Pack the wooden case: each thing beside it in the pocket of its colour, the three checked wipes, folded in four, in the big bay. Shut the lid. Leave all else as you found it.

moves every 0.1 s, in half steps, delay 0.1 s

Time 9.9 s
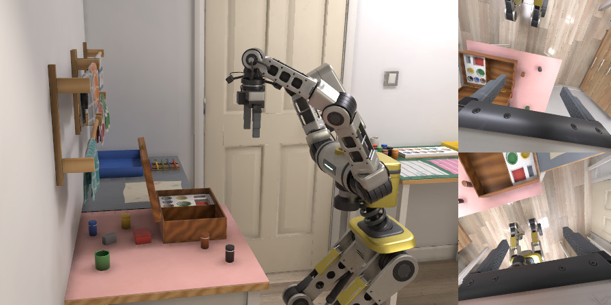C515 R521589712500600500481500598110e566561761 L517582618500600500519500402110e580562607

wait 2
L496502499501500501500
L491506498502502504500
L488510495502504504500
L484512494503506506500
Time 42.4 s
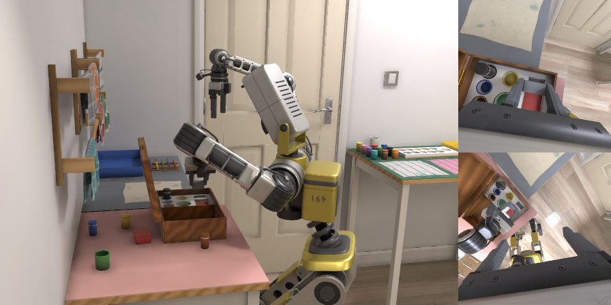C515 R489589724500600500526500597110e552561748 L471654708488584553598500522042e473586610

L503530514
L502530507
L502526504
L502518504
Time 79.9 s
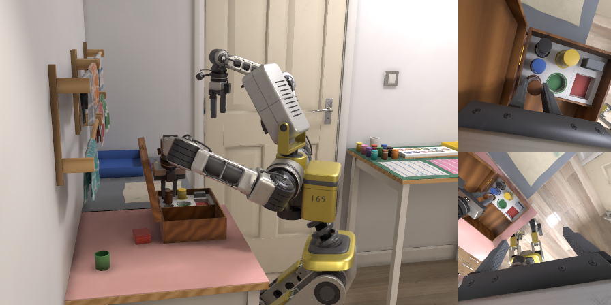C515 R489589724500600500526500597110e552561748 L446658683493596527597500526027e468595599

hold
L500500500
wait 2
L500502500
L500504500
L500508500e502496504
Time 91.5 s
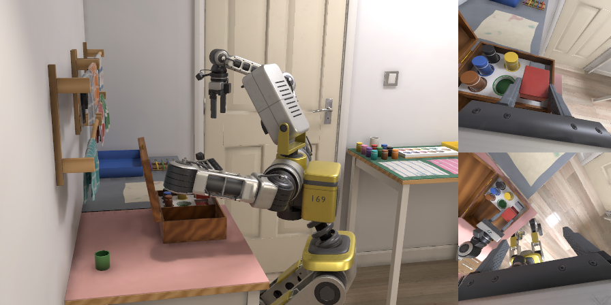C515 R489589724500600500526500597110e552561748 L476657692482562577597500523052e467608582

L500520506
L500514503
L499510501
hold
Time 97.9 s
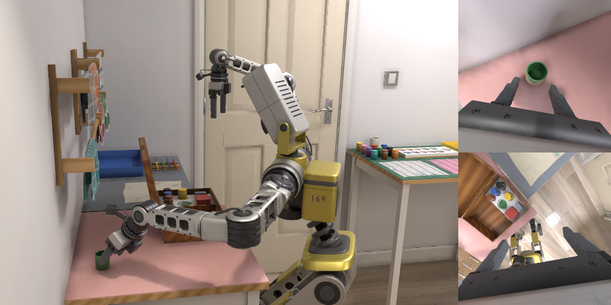C515 R489589724500600500526500597110e552561748 L415670583444577531549500587061e511624535

hold
hold
L494502503
L488506508
L482508511
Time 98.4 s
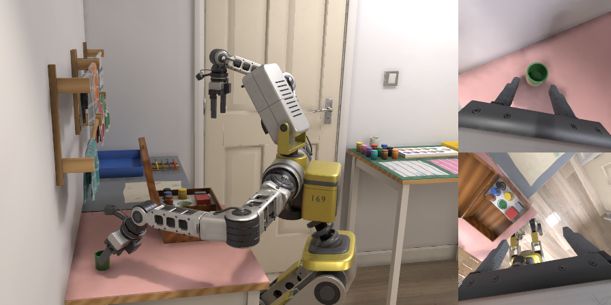C515 R489589724500600500526500597110e552561748 L414671584444577531549500587061e509624535

L478510512501498501500
L475510512
L479510511
L485506508
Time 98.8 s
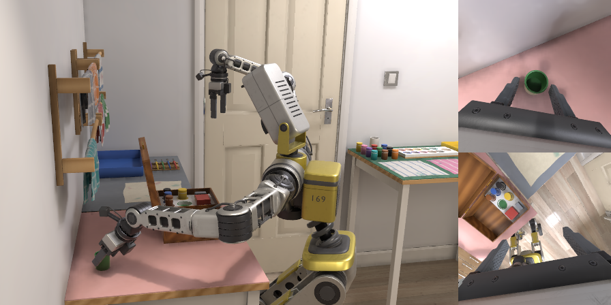C515 R489589724500600500526500597110e552561748 L409673587443576531548500588061e504622538

L490504505
hold
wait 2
L500500500500500500496
hold
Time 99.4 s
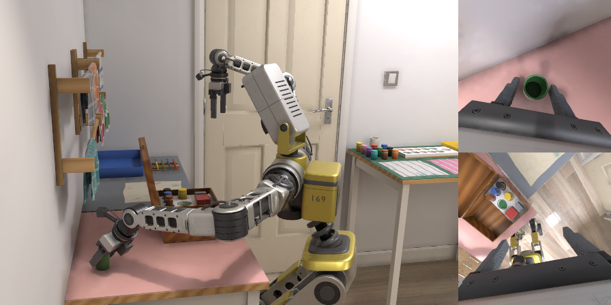C515 R489589724500600500526500597110e552561748 L408674587443576531548500588061e503621538

hold
L500500500500500500496
hold
L500500500500500500496
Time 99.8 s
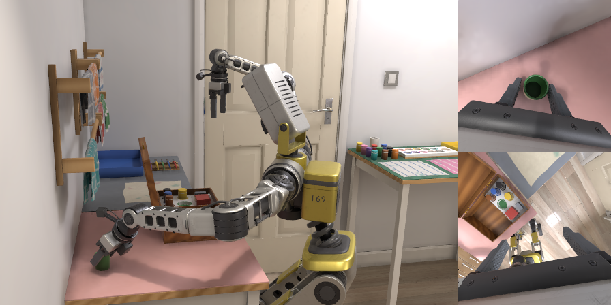C515 R489589724500600500526500597110e552561748 L407674587443576531548500588053e503621538

hold
L500500500500500500496
hold
L500500500500500500496
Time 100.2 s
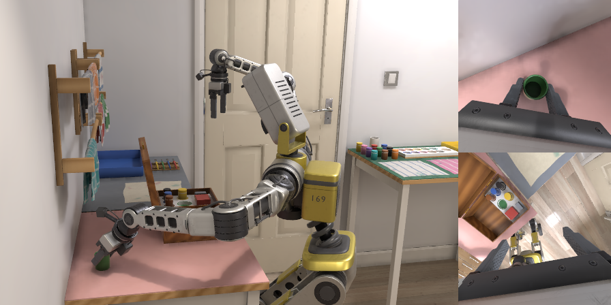C515 R489589724500600500526500597110e552561748 L407674587443576531548500588045e503621538

hold
L500500500500500500496
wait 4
L506496500
L514492499500502500500
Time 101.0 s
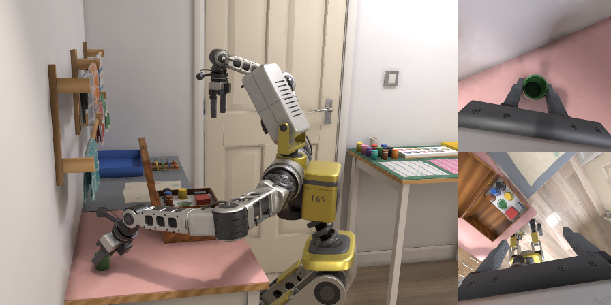C515 R489589724500600500526500597110e552561748 L408673587443576531548500588042e503622538

L523488499500504500500
L534484501500506500500
L548480506500510500500
L560476511500514500500
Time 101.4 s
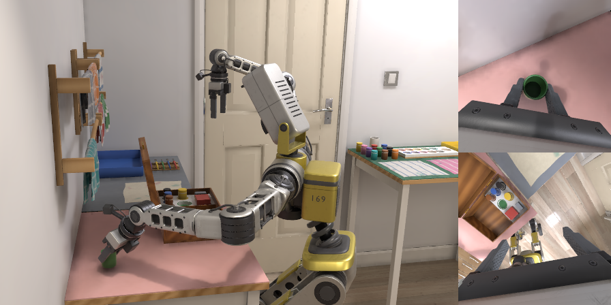C515 R489589724500600500526500597110e552561748 L415670588445576534552500585042e510624535

L569474517500518500500
L575472522501522499500
L575470531501526499500e542528492
L574470538499530499500
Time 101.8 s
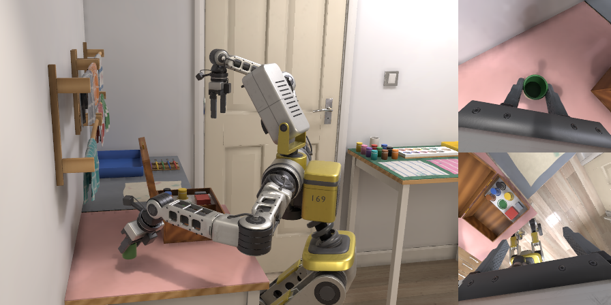C515 R489589724500600500526500597110e552561748 L431664592451576542565500576042e520629532

L571468546499532499500
L570468551501534499500
L567466551501534499500
L566466552500534500500
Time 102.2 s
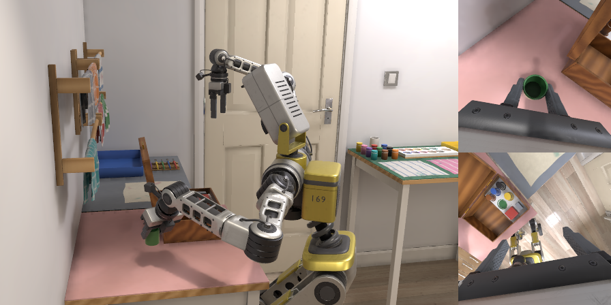C515 R489589724500600500526500597110e552561748 L447657602463577553582500558042e524632532

L562468557500532500500
L555472561501528499500
L540478569501520499500
L528484577500512500500
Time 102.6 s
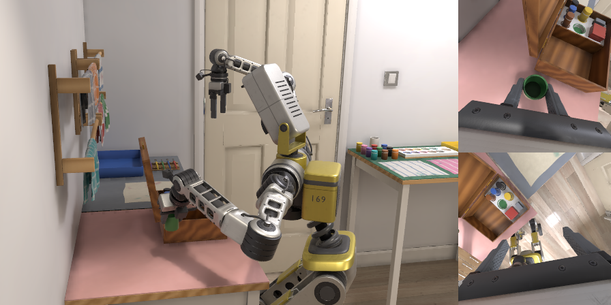C515 R489589724500600500526500597110e552561748 L459650616474577559592500540042e520629532

L517490586500504500500
L508492592
L503494595500496500500e421442533
L501496593501494501500e421434547
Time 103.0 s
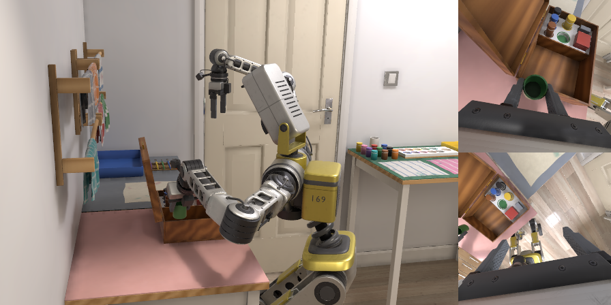C515 R489589724500600500526500597110e552561748 L461649635475577559592500539042e504618538

L499496593501492501500e422432559
L499496593501492501500e424434569
L497496595501488499500e426436581
L496498594501482499500e431438594
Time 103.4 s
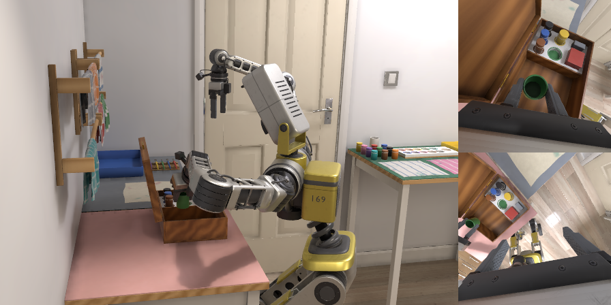C515 R489589724500600500526500597110e552561748 L461648656471577557589500545042e487603553

L494498592501478501500
L493498591501476501500
L494502587501476501500
L495504579501478501500e470468608
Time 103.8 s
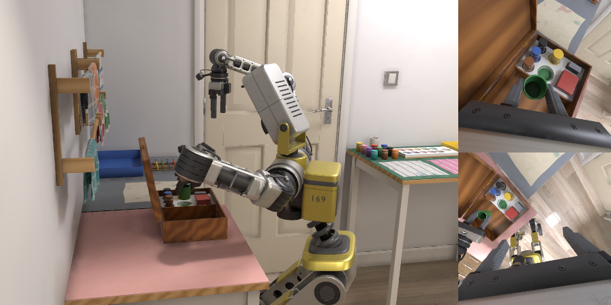C515 R489589724500600500526500597110e552561748 L460648676462577552580500560042e475592577

L496508567500482500500
L497514551500486500500
L497520533
L498524517500496500500
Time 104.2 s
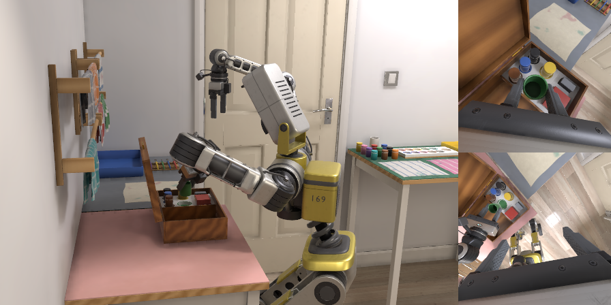C515 R489589724500600500526500597110e552561748 L460651688456577547574500568042e471590594

L498528509
L497528506
L499524504
L500520503
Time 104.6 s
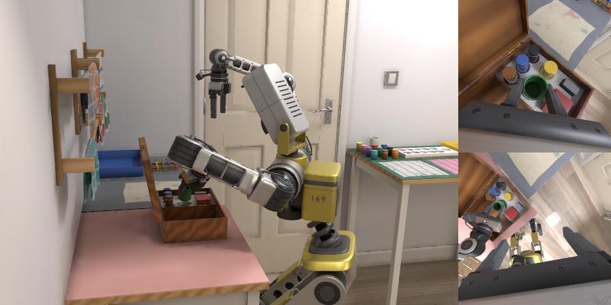C515 R489589724500600500526500597110e552561748 L459657690456577547573500568042e469593597

L500512503
L500508500
L500504500e501496501
hold
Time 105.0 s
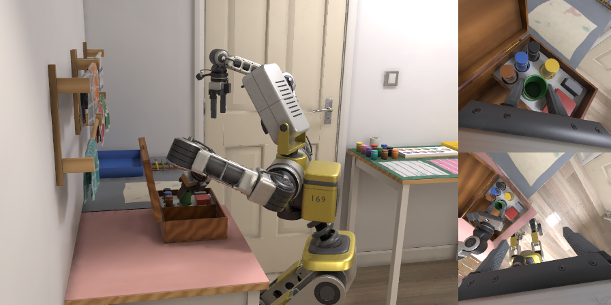C515 R489589724500600500526500597110e552561748 L459659690456577547573500568042e469594597

hold
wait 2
L497502500503498500500
L497506500
L500510500
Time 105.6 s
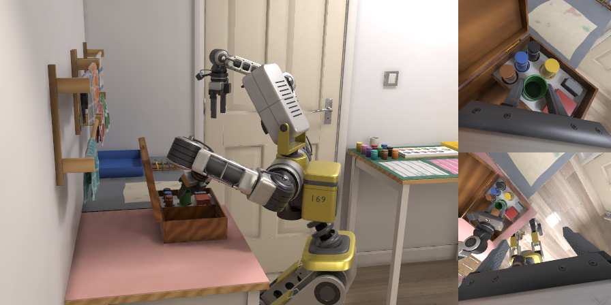C515 R489589724500600500526500597110e552561748 L459659690456576547573500569042e469594597

L500512500
L500512500
L500510500
L500508500
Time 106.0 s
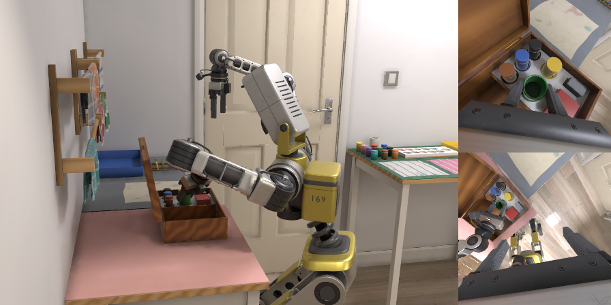C515 R489589724500600500526500597110e552561748 L459662690456576547573499569042e468596598

hold
L500502500
hold
hold
L500500500500500500510
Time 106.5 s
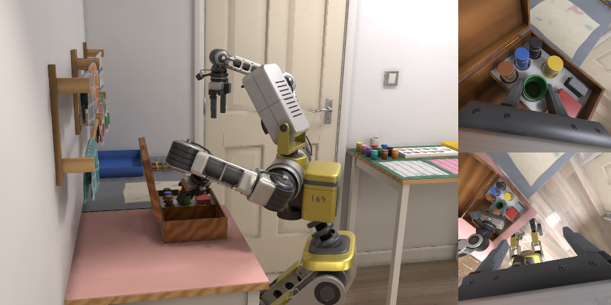C515 R489589724500600500526500597110e552561748 L459663690456576547573500569042e468596598

L500500500500500500507
hold
hold
hold
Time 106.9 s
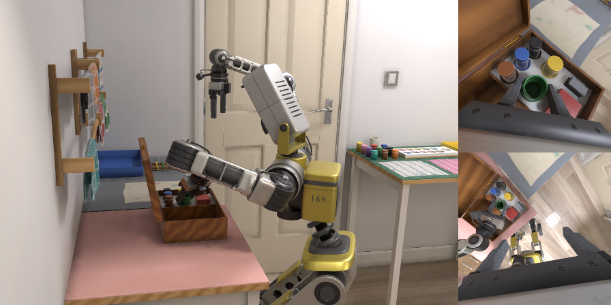C515 R489589724500600500526500597110e552561748 L459663690456576547573500569049e468596598

hold
L501492499
L503482497
L505472494
L508464491499498499500
L509456487496492496500e518464492
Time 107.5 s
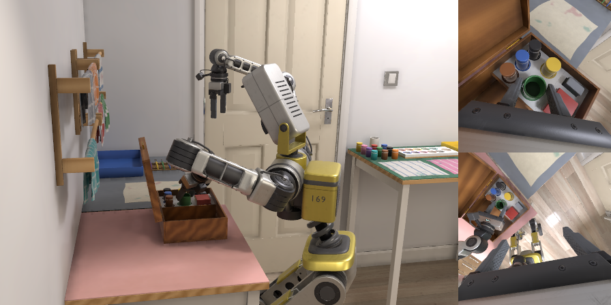C515 R489589724500600500526500597110e552561748 L460658689456576547572500569049e469593596

L511450483494488495496e522458493
L512448478493486493500
L510450477491484492500
L508460483493486493500
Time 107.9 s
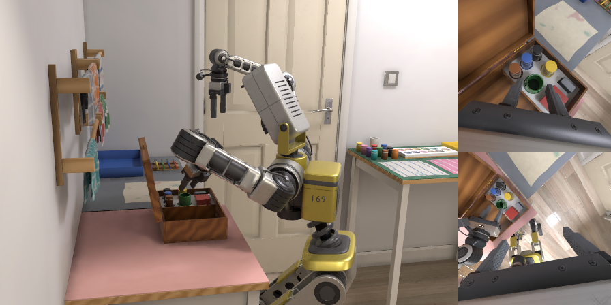C515 R489589724500600500526500597110e552561748 L462647685455580539566500575045e474585594

L505474488496490496500
L504486493497494497500
L501492496
hold
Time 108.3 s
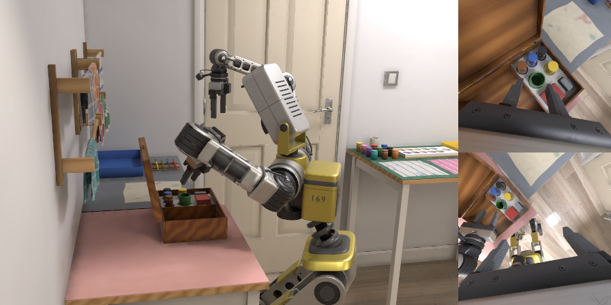C515 R489589724500600500526500597110e552561748 L464642682455583534561500580045e476583594

hold
hold
R500498500 L500498500
R500490500e500490500 L500490500e501488501
R500478500e500478500 L500478500e501474501
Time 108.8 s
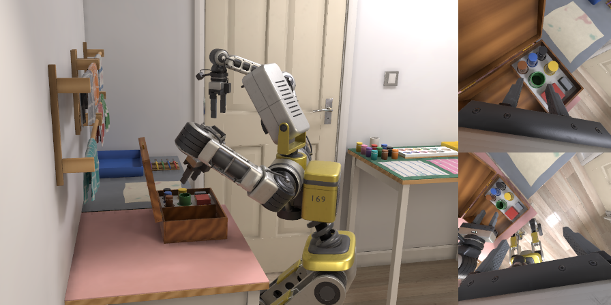C515 R489588724500600500526500597110e552560748 L463641682455583534561501580045e476582594

R500468500e500466500 L500468500e501466501
R500460500e500462500 L500460500e500460500
R500450500e497458497 L500452500e501456499
R500448500e497458497 L500450500e501456499
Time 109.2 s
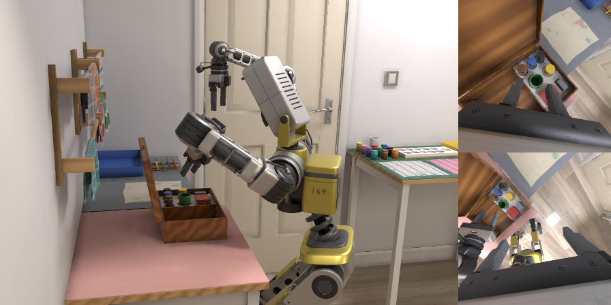C515 R489579724500600500526500597110e551552748 L463632682455583534561501580045e476573594

R500456500e499458499 L500454500e500458500
R500462500e500458500 L500458500e500458500
R500460500e500458500 L500460500e500458500
R500458500e500458500 L500460500e500458500
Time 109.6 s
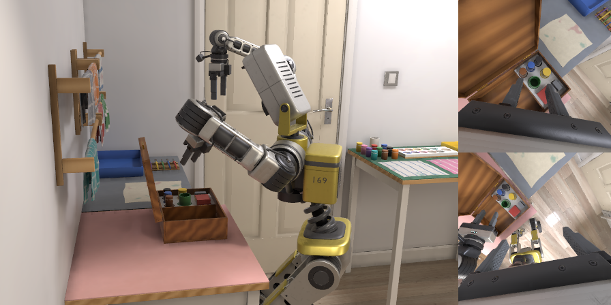C515 R489569724500600500526500597110e551543748 L463622682455583534560500580045e476564594

R500458500e500458500 L500458500e500458500
R500458500e500458500 L500458500e500458500
R500458500e500458500 L500458500e500458500
R500458500e500458500 L500458500e500458500
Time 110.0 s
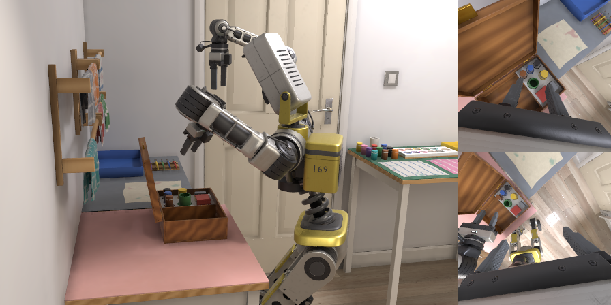C515 R489560724500600500526500597110e551534748 L463613682455583534561500580045e476555594

R500458500e500458500 L500458500e500458500
R500460500e500458500 L500460500e499460501
R500460500e500458500 L500460500e500460500
R500460500e500460500 L500460500e500460500
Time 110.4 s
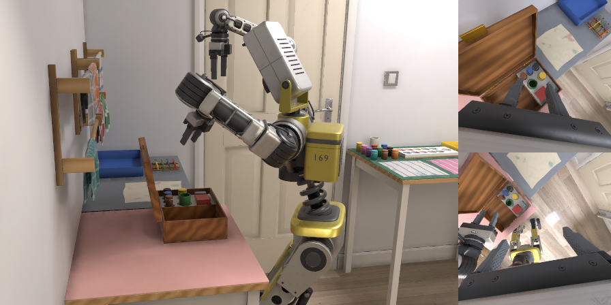C515 R489551724500600500526500597110e551524748 L463604682455583534561501580045e476546594

R500462500e500460500 L500462500e500460500
R500462500e500460500 L500462500e500460500
R500462500e501460501 L500462500e499460501
R500468500e502460504 L500468500e497462503
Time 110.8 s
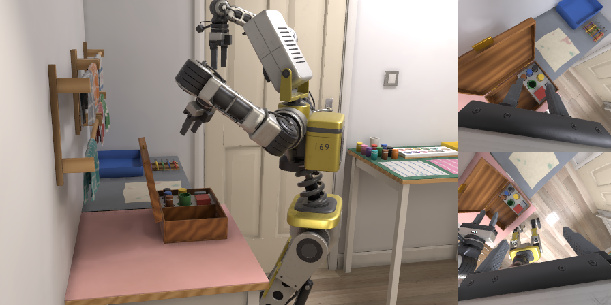C515 R489542724500600500526500597110e551516748 L463595682455583534561501580045e476537594

R500480500e502470504 L500480500e497472503
R500492500e501486501 L500492500e499486501
R500496500
R500496500 L500496500
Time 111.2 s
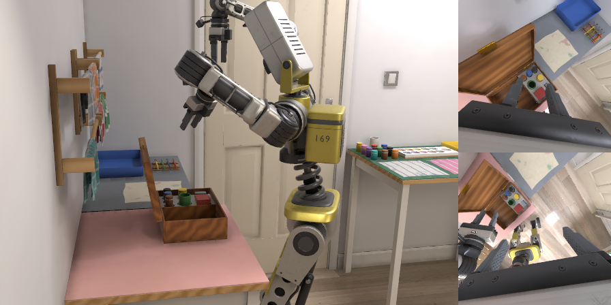C515 R489539724500600500526500597110e552511748 L463593682455583533560501580045e476533594

R500494500 L500494500
R500494500e500494500 L500492500e500494500
R500492500e500490500 L500492500e499490501
R500492500e500490500 L500492500e499490501
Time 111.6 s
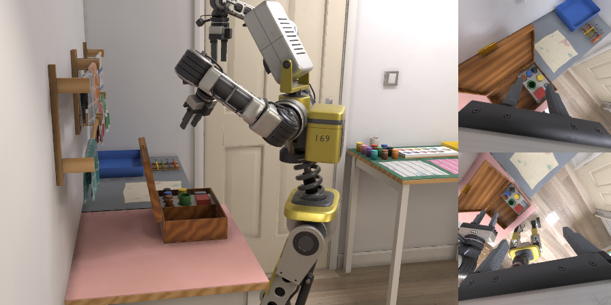C515 R489538724500600500526500597110e552510748 L463591682455583534560501580045e476532594

R500492500e500492500 L500492500e500492500
R500490500e500492500 L500492500e500492500
R500490500e500492500 L500490500e500490500
R500490500e500492500 L500490500e500490500
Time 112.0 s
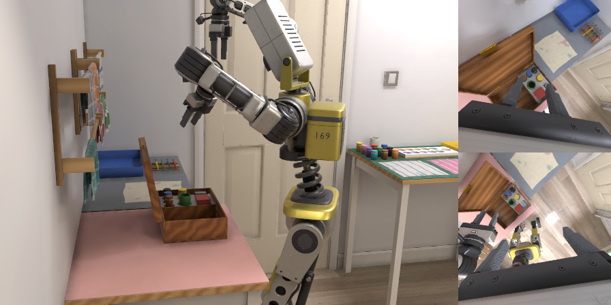C515 R489536724500600500526500597110e552508748 L463589682455583534561501580045e476530594

R500492500e500492500 L500490500e500492500
R500492500e500492500 L500492500e500492500
R500492500e500492500 L500494500e500492500
R500494500e500494500 L500494500
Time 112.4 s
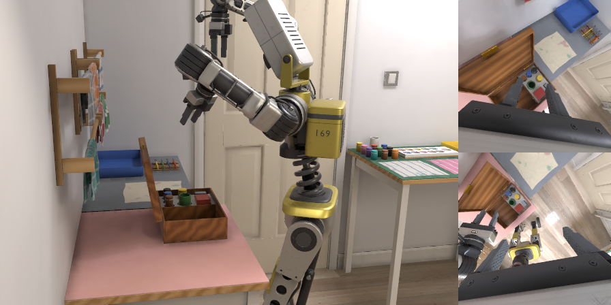C515 R489534724500600500526500597110e552507748 L463588682455583534560500580045e476528594

R500496500e500496500
L500496500
R500498500
hold
hold
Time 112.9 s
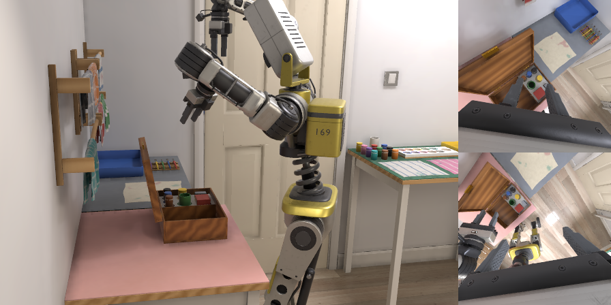C515 R489534724500600500526500597110e552506748 L463587682455583534561501580045e476527594

hold
B500500504
B501500514
L500500500 B503500528
L499500499 B505500542
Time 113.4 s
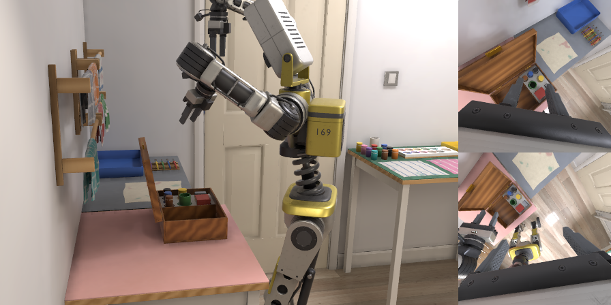C515 R486534721500600500522500598110e547506748 L462587678454583532557501582045e478527591

R497500497 B505500554
L500500497500498500500 B506501563
B507501569
B507500571
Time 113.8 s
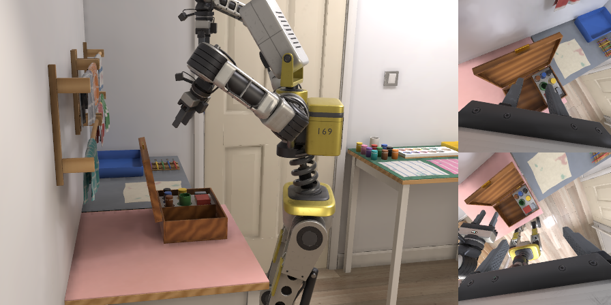C515 R473534706500600500504500600110e528506744 L457587659448583522540501592045e489527576

B507500570
R500500500 L500500500 B506500565
B505501558
R500500500 L500500500 B504501547
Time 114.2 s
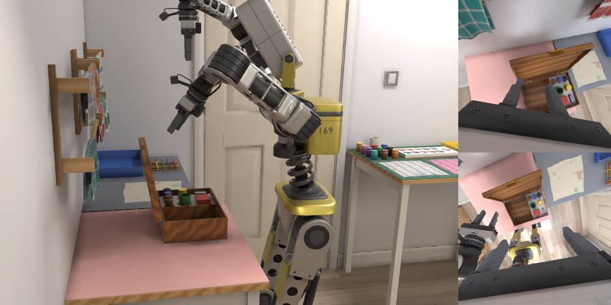C515 R461534687500600500484500599110e508506735 L455587638445583511521501598045e504527564

B504500534
R502500504 L500500503 B502499520
L499500504
hold
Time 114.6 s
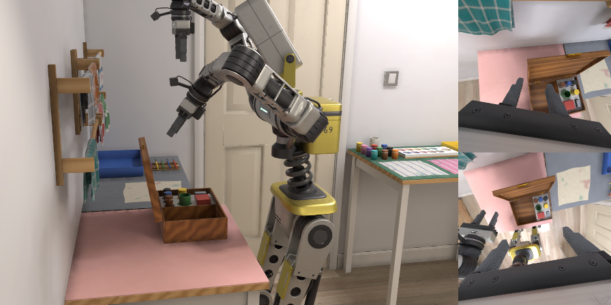C515 R458534681500600500477500597110e501506732 L456587631444583507514501599045e509527560

hold
L500500500
hold
hold
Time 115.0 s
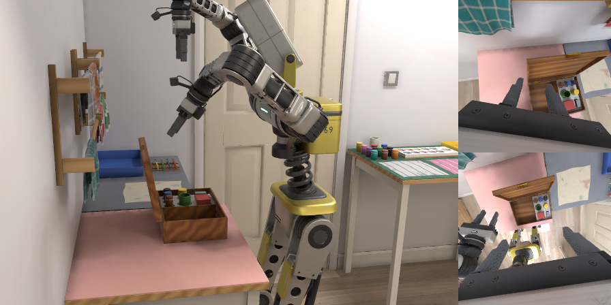C515 R459534681500600500477500597110e502506732 L456587632444583508514501599045e509527560

hold
R500494500e500494500 L500494500e500494500
R500482500e500482500 L500482500e500482500
R500474500e500474500 L500474500e500474500
R500480500e500478500 L500480500e500478500
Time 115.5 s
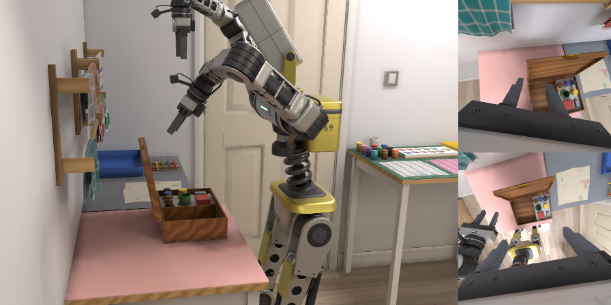C515 R459530681500600500477500597110e502503732 L456583632444583508514501599045e509524561

R500492500
L500500500
hold
hold
hold
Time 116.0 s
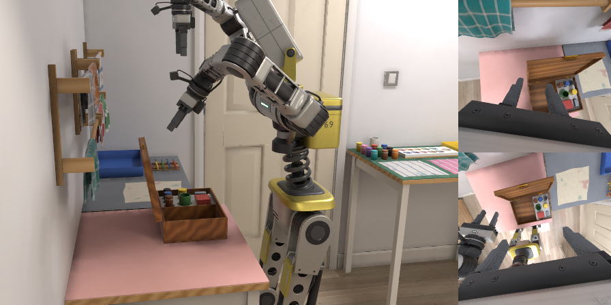C515 R459529681500600500477500597110e502502732 L456583632444583508514501599045e509523561

hold
L501500501501500499500
L504502504504500496500
L509504511507500493500e500500500
L513506515511500491500e501498501
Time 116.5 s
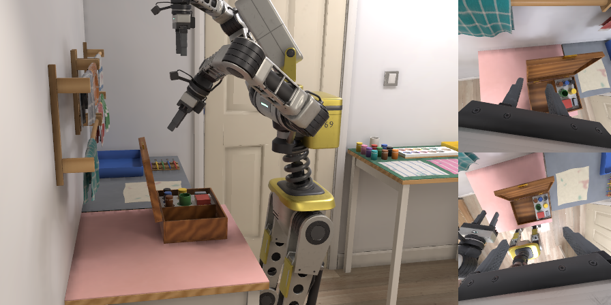C515 R459529681500600500477500597110e502502732 L457583632446584509514498599045e509523560

L517508520515498487500e501498499
L521508525518498484500e501500499
L524506530522498482500e501500499
L527502536525498479500e503500497
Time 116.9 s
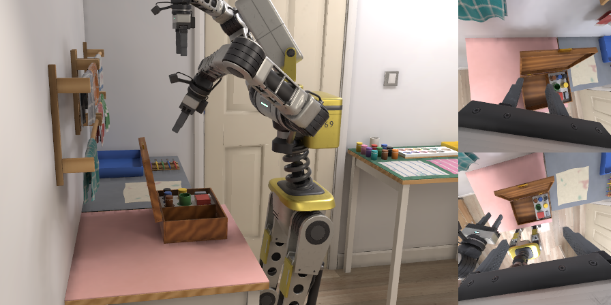C515 R459529681500600500477500597110e502502732 L461585637455587519512485598045e509523560

L529496540530496476500e503500497
L530492544534494474500e504500496
L529484548536492473500e504498496
L528476553540490471500e503500497
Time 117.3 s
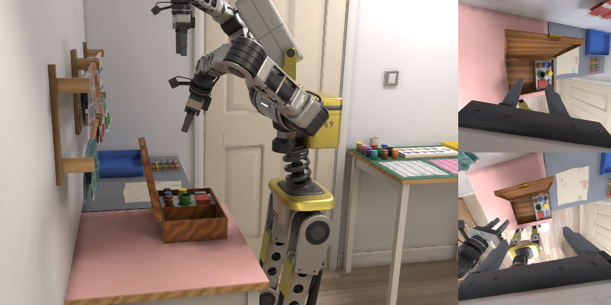C515 R459529681500600500477500597110e502502732 L467583646470588538504461592045e510522560

L525466555543488471500e504500496
L520456556547484470500e504500496
L511446556550480469500e503502494
L501436552552478469500e503502494
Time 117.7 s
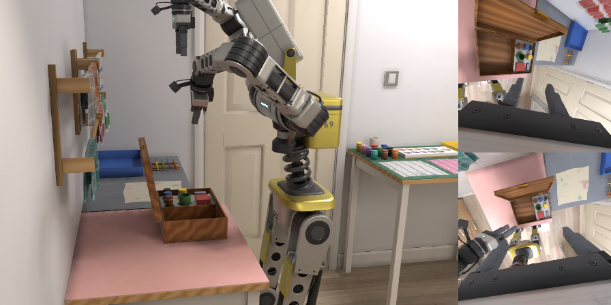C515 R459529681500600500477500597110e502502732 L472575659484576563482435574045e511522559

L489426547554474468500e504502496
L476418541555470466500e504500496
L465412530557466468500e504502493
L450412516555460466500e504502493
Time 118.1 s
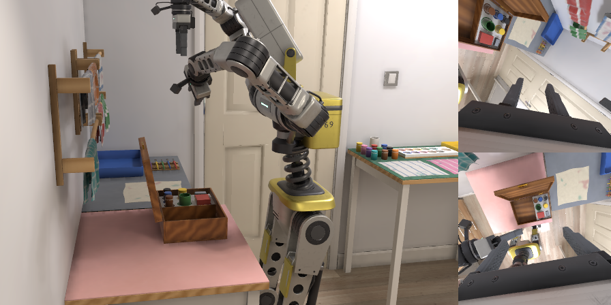C515 R459529681500600500477500597110e502502732 L469558669483549586452420536045e512522558

L436414501554456465500e505502494
L426418486554454465500e505500494
L418428471552452464500e505500494
L410440456549448464500
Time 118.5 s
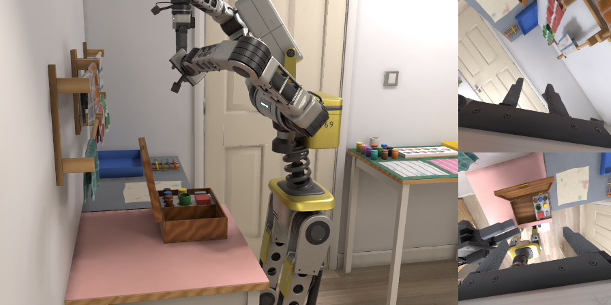C515 R459529681500600500477500597110e502502732 L454540668462520590428432484045e513522557

L407452439546444461500
L402462421546442458500e507498495
L399468400548438457500e507498493
L400474379549432455500e510494495
